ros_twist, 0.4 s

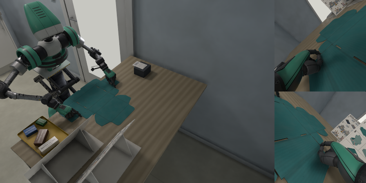R 569 -299 814, 21 7 -98, 92 32 22, 0, tips 33 78 94, 29 110 121, 5 41 64, -10 38 59, -22 37 54. L 577 145 814, 21 -3 -98, -96 17 -22, 0, tips 33 -78 94, 28 -109 121, 5 -40 64, -10 -38 59, -22 -37 55. Base. Camera 1489 -784 1931, -41 60 -69, 83 56 -1

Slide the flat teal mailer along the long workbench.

right_twist: {linear: {x: 0.000, y: 0.000, z: 0.000}, angular: {x: 0.00, y: 0.00, z: 0.00}}
right_gripper: {position: 0.000}
right_thumb: {thumb_x: 0.000, thumb_y: 0.000, thumb_z: 0.000}
right_index: {index_x: -0.001, index_y: -0.001, index_z: 0.001}
right_middle: {middle_x: 0.000, middle_y: 0.000, middle_z: 0.000}
right_ring: {ring_x: 0.000, ring_y: 0.000, ring_z: 0.000}
right_little: {little_x: 0.000, little_y: 0.000, little_z: 0.000}
left_twist: {linear: {x: 0.000, y: 0.000, z: 0.000}, angular: {x: 0.00, y: 0.00, z: 0.00}}
left_gripper: {position: 0.000}
left_thumb: {thumb_x: 0.000, thumb_y: 0.000, thumb_z: 0.000}
left_index: {index_x: 0.001, index_y: -0.003, index_z: 0.001}
left_middle: {middle_x: 0.000, middle_y: 0.000, middle_z: 0.000}
left_ring: {ring_x: 0.000, ring_y: 0.000, ring_z: 0.000}
left_little: {little_x: 0.000, little_y: 0.000, little_z: 0.000}
cmd_vel: {linear: {x: -0.018, y: -0.005}, angular: {z: -0.008}}
